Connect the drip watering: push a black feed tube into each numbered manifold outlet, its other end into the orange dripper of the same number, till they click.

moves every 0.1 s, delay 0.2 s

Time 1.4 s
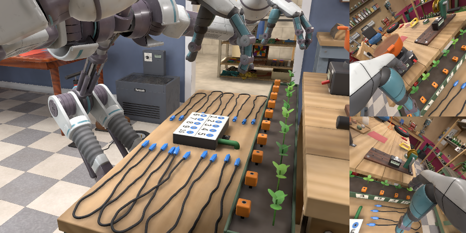C521 R522529412500600500575500434119t521486652i530630654m506630655e406516379 L596535522501600500425501567119t522514652i530370654m506370654e579538640

hold
B498499501
B494495504
B487490508
B480485513
B474480516
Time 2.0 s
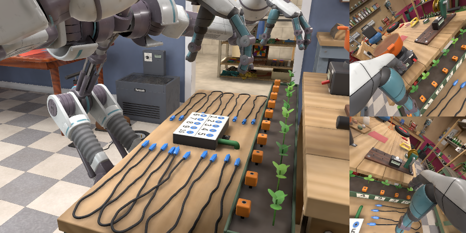C521 R522529413500600500576500435119t521486652i530630654m506630655e406516379 L595536524500600500425500566119t522514652i530370654m506370654e578538641

B469475520
B464471523
B460468526
B456466528
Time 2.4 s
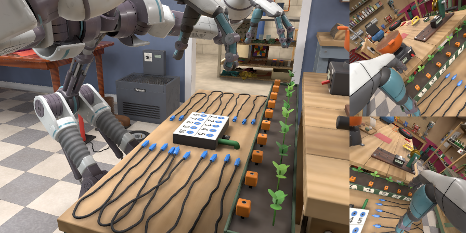C521 R514529419500600500579500439119t521486652i530630654m506630655e401516379 L581536533500600499422501562119t522514652i530370654m506370654e560538649

B454464529
B452462530
B452461531
B452461532
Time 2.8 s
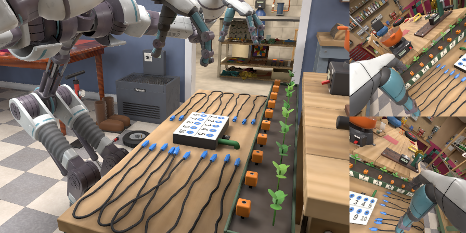C521 R501529428500600500584500445119t521486652i530630654m506630655e392516379 L558535548501600499417501555119t522514652i530370654m506370654e529538661

B452462531
B454463530
B456465528
B460468526
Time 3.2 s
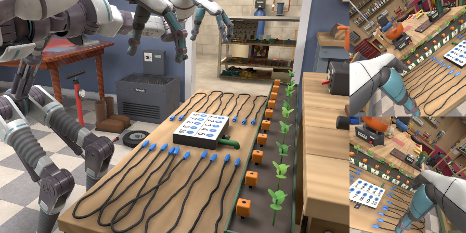C521 R486529437500600500589500454119t521486652i530630654m506630655e382516378 L531535561501600500412501547119t522514652i530370654m506370654e491538671

B464472523
B469476520
B474480517
B480484513
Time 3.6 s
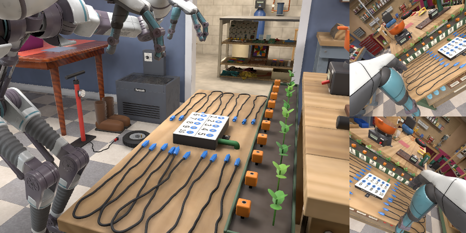C521 R473529442500600500592499460119t521486652i530630654m506630655e373516376 L509535570501600500408501540119t522514652i530370654m506370654e460538677

B486489509
B492494504
hold
hold
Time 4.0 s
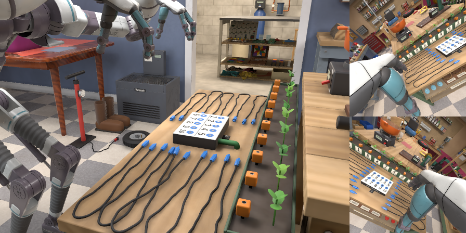C521 R466529444501600500593499464119t521486652i530630654m506630655e369516374 L498535573501600500407501537119t522514652i530370654m506370654e443538679

hold
hold
hold
hold
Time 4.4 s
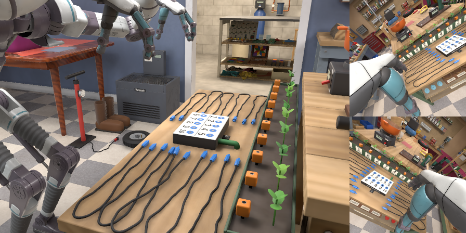C521 R467529445500600500593500464119t521486652i530630654m506630655e369516374 L498536573501600500407501537119t522514652i530370654m506370654e442538679

Ri499500500m500492500
Ri496500500m500468494
Ri493500499m501439471
Ri493500499m502438446
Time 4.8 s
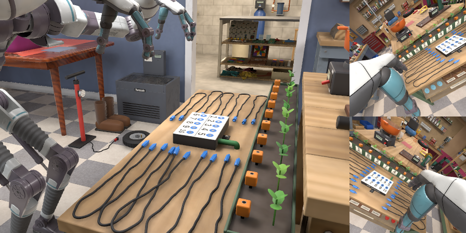C521 R467529445500600500593500464119t521486652i529630654m506624654e369516374 L498535573501600500407501537119t522514652i530370654m506370654e442538679

Rm502464453
Rm501488475
Rm501497491
Rm501499494
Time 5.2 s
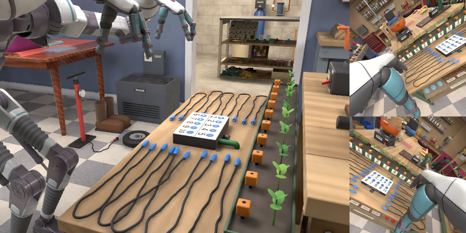C521 R467529445500600500593500464086t521486652i522629653m508556601e369516374 L498535573501600500407501537119t522514652i530370654m506370654e442538679

hold
hold
Rm500500499 Li499500500m500510500
Li496500500m500536493
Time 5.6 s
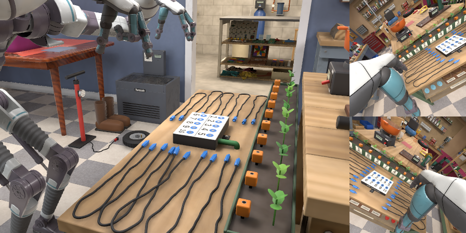C521 R467529445500600500593500464085t521486652i521629653m509554594e369516374 L498535573501600500407501537119t522514652i530370654m506370654e442538679

Li493500499m501563468
Li493500499m502557448
Lm503533451
hold
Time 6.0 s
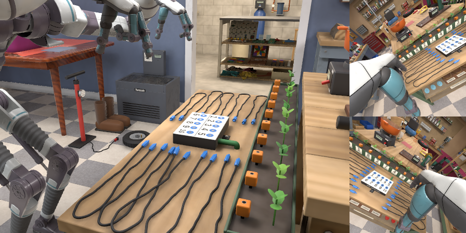C521 R467529445500600500593500464085t521486652i521629653m509554593e369516374 L498535573501600500407501537095t522514652i524371653m506425633e442538679

Lm501503489
hold
hold
hold
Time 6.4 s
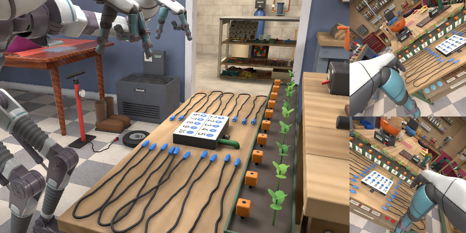C521 R467529445500600500593500464085t521486652i521629653m509554593e369516374 L498535573501600500407501537086t522514652i521371653m509445594e442538679

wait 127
R500501502502500500500
R500503506504500500500
R500505509507500500500
R500506513510501500500e497504499
R499506516513501501500e495505498
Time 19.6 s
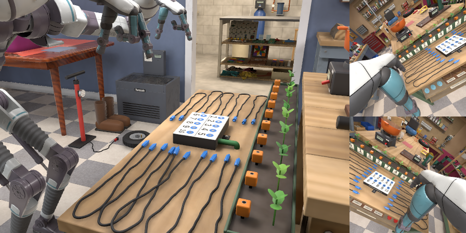C521 R467530446500600504593501464085t521486652i521629653m509554593e369516374 L498535573501600500407501537086t522514652i521371653m509445593e442538679

R499507520516502501500e496507499
R498507523519503501500e493509498
R497506527522503502500e494510499
R496503529525504503500e493511499
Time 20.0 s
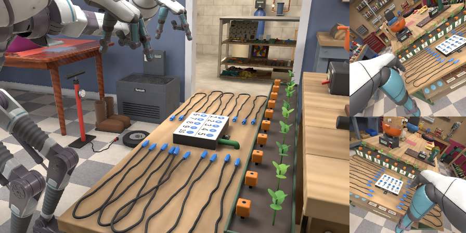C521 R466533455499597524592510462085t521486652i521629653m509554593e367519374 L498535573501600500407501537086t522514652i521371653m509445593e442538679

R496501531528505505500e492514498
R495497532531506506500e488512497
R494492532533508508500e488515497
R494487531536510510500e486515497
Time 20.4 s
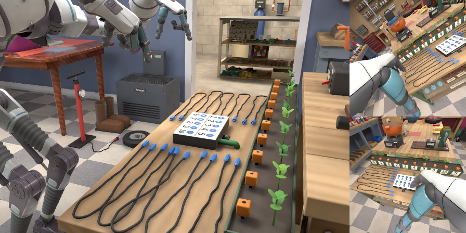C521 R464533470497581558589529464085t521486652i521629653m509554593e364524373 L498535573501600500407501537086t522514652i521371653m509445593e442538679

R495482528539511512500e487516499
R496476523541512515500e484516498
R499472517543513518500e484516498
R502467510544514520500e483516498
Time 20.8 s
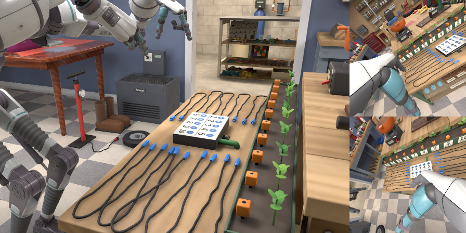C521 R462525484499540592577559475085t521486652i521629653m509554593e359529372 L498535573501600500407501537086t522514652i521371653m509445593e442538679

R505465501546514523500e482516499
R509463492547514526500e482515499
R513465482548514528500e482515499
R516468472548514530500e481514499
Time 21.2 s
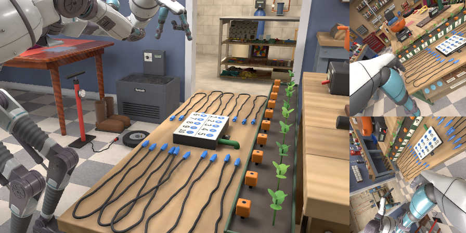C521 R464508488516478596551585511085t521486652i521629653m509554593e353536371 L498535573501600500407501537086t522514652i521371653m509445593e442538679

R518472463549513531500e481513500
R519476457549511531500e483512501
R520483452549510531500e482511500
R519490449549509531500e482509500
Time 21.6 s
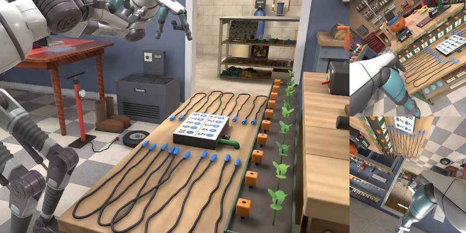C521 R473493473553437557520575563085t521486652i521629653m509554593e345541371 L498535573501600500407501537086t522514652i521371653m509445593e442538679

R518497447549508530500
R516504447549507529500
R514511449548506529500
R511517451548506528500
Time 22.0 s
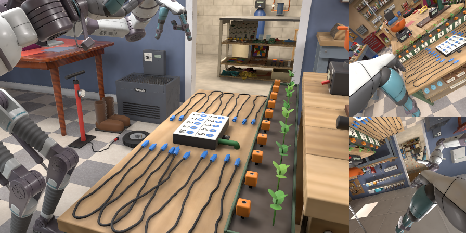C521 R482490449585448504507520598085t521486652i521629653m509554593e338544371 L498535573501600500407501537086t522514652i521371653m509445593e442538679

R507522453548507527500
R504529458547507526500
R502532462546507524500
R499535467545507523500
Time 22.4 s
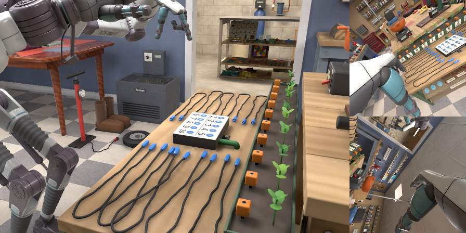C521 R487500427597496475521457588085t521486652i521629653m509554593e331545371 L498535573501600500407501537086t522514652i521371653m509445593e442538679

R496536472544507523500
R492536477542507522500e488502501
R490535481540508521500
R488535485537509520500
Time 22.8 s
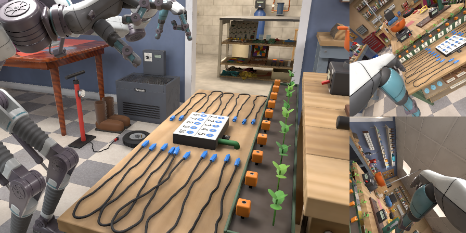C521 R485517414587545480549424542085t521486652i521629653m509554593e325546371 L498535573501600500407501537086t522514652i521371653m509445593e442538679

R486532489535509519500
R485529493533509518500e490501501
R485527495530509517500e491502501
R485525497527508516500e492500501
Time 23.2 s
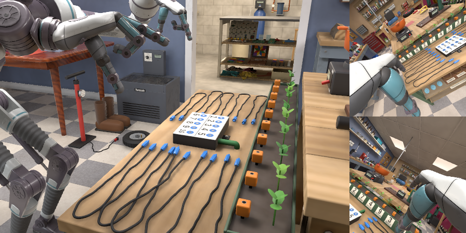C521 R479533409568573504573432493085t521486652i521629653m509554593e320546371 L498535573501600500407501537086t522514652i521371653m509445593e442539679

R485522499525508515500e492498500
R485519500523508514500e493498500
R485516501520507513500e496499501
R486514502517506512500e496500501
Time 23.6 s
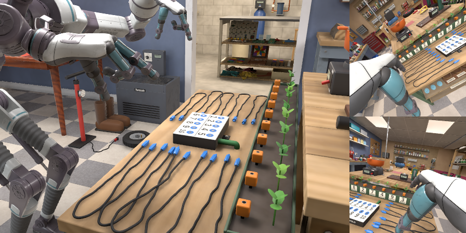C521 R472544409553580528583460460085t521486652i521629653m509554593e316546372 L498535573501600500407501537086t522514652i521371653m509445593e442538679

R488512502515505511500
R490510503513504509500
R492507502510504507500
R493505502508503506500
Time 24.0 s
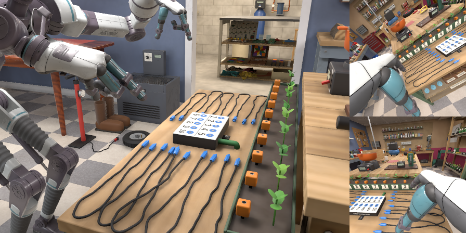C521 R466550411542579545583486446085t521486652i521629653m509554593e314546372 L498535573501600500407501537086t522514652i521371653m509445593e442538679

R495504501505502505500
R497502500503501503500
hold
R500500500
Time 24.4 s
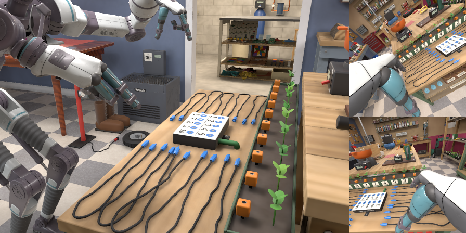C521 R463552412538577551581499442085t521486652i521629653m509554593e312545372 L498535573501600500407501537086t522514652i521371653m509445593e442538679

hold
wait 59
R503497491t500501500i500495501 L511498499t500499500i500505501
R508497482500501500500t500504501i500489502 L524499498499499500500t500496501i500511502
R514508473501505501500t500507501i500487501 L535511496496495501500t500493501i500513501
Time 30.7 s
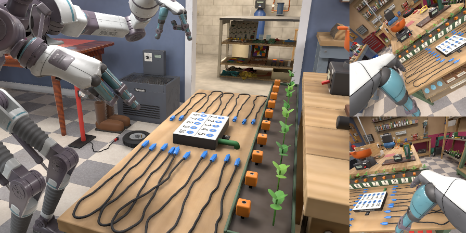C521 R463552412538577552581499442085t521486652i521629653m509554593e312545372 L498535573501600500407501537085t522514652i521371653m509445593e442538679

R518522468503510502500t500509501i500488501 L539525495493490502500t500491501i500512501
R518527470504513502500t500510500i500490500 L537530494491487502500t500490500i500510500
R516525474504515503500t500510500 L533528494489485501500t500490500
R515523477504517503500t500510500i500495500 L530525494489484501500t500490500i500505500
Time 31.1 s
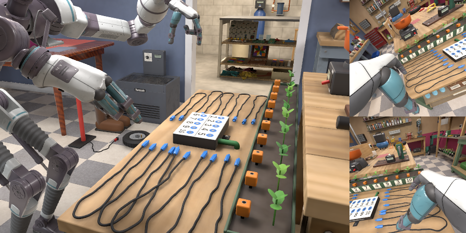C521 R469557400541576550575503434068t522495653i521613655m509554593e316548372 L513541571498600492404500528068t522505653i521387655m509445593e446544674

R515521479504517503500t500506500 L528523495489484501500
R516521479504517503500t500505500 L527522494489485501500t500495500
R516521479504517503500t500502500i500497500 L526521494489485501500i500503500
R517522478504517503500t500510500i501490500m500500497 L525521494489484501500t500491500i501510500m500501498
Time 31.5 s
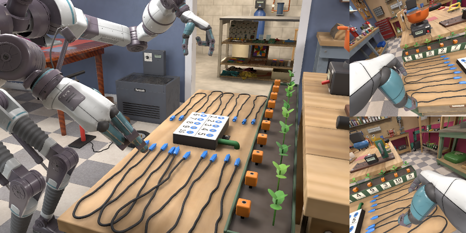C521 R476566390549575545558511419054t522506653i522607655m509554593e322555374 L526552568499597476400500506054t522494653i522393655m509445593e446552671

R517523477504517503500t500502500i500501500m499500500 L525520495489484501500t500498500i499500500m500501500
R517528476504516503500i500504500m500500501 L526520495489485501500i500497500
R516532477503515503500i499505500 L526519494489485501500
R512532483502511502500 L526520494489484502500i500498500
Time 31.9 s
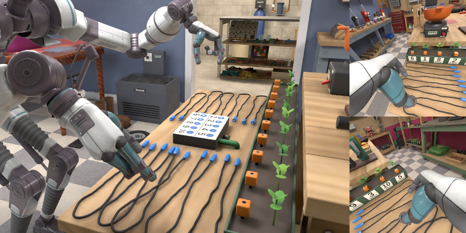C521 R483575379556574537536519409047t522512653i522603655m508554592e331563377 L537560565503592460401496483046t522488653i521397655m509446592e447560666

R506527490 L528521494489484502500e503520484
R502516496500502501500 L529522494489485501500
L530523495489485501500
L532528495489485501500
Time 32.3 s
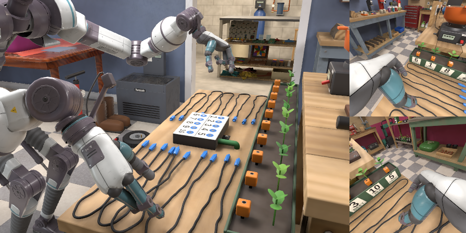C521 R488588373558574533524523406050t522510653i521606655m509554593e337570380 L549569561510584447408488463050t522490653i521394655m509446593e448569659

L532533495490486501500
L524534496493490501500
L514529497496494500500
L505517499e497506498
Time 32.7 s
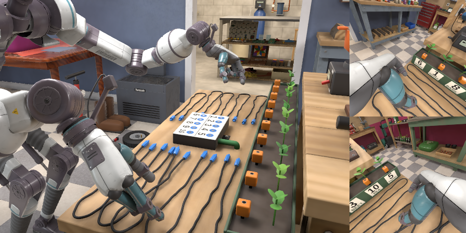C521 R488588373558575532524523405050t522510653i521606655m509554593e337571380 L563581559519576438417478448050t522490653i521394655m509446593e449579650

hold
L500499501
hold
hold
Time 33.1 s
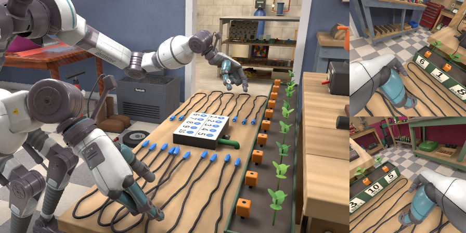C521 R488588373558575532524523405050t522510653i521606655m509554593e337571380 L565587558522574437419477446050t522490653i521394655m509446593e448583648

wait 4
R500504500 L500504500
R500508500 L500507499500499501500
R501510500 L500509499
R501509500 L500509499
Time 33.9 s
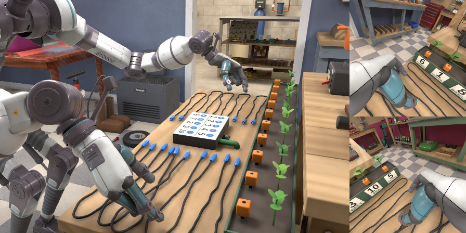C521 R488589373558575532524523405050t522510653i521606655m509554593e337571380 L565588558522575437419478446050t522490653i521394655m509446593e448583648

R500508500 L500509501
R499506498e496498499 L500508503
R497504493 L502505507
R496503488500500500500i500501500 L505502512
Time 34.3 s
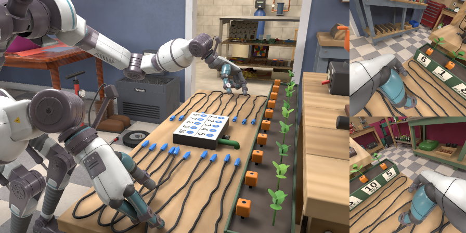C521 R488593373558575532524523405050t522510653i521606655m509554593e336573381 L565591558522575437420477445050t522490653i521394655m509446593e447584647

R494503482 L507502517
R492503477i499504500 L508502521
R491502476 L508501522i499498500
R491502478 L509501522i499497500
